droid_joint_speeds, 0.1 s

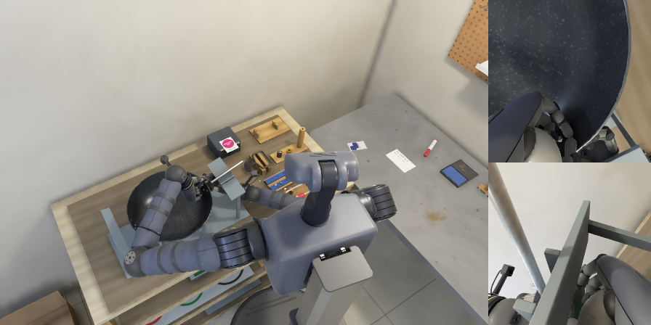R joints 27 -2 -53 59 164 -36 -34, 496 211 177, -27 87 42, 95 31 -4, 0, tips 18 36 106, 19 53 108, 7 45 63, -10 43 56, -22 42 51. L joints 33 57 -34 115 75 -84 150, 489 213 179, 31 -80 -51, 14 -49 86, 0, tips 18 -35 106, 19 -53 107, 6 -43 65, -10 -41 58, -21 -41 53. Torso joints 730. Base. Camera -417 386 1478, 58 -22 -78, -33 -94 2

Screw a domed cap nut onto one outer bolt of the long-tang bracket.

[0.00, 0.00, 0.00, 0.01, 0.00, 0.00, 0.00, 1.00, 0.000, 0.000, 0.000, 0.000, 0.000, 0.000, 0.000, 0.000, 0.000, 0.000, 0.000, 0.000, 0.000, 0.000, 0.000, -0.74, 0.46, 0.02, 0.60, -1.44, 1.44, -0.97, 1.00, 0.000, 0.000, 0.000, 0.000, 0.000, 0.000, 0.000, 0.000, 0.000, 0.000, 0.000, 0.000, 0.000, 0.000, 0.000, 0.000, 0.000, 0.000, 0.00]
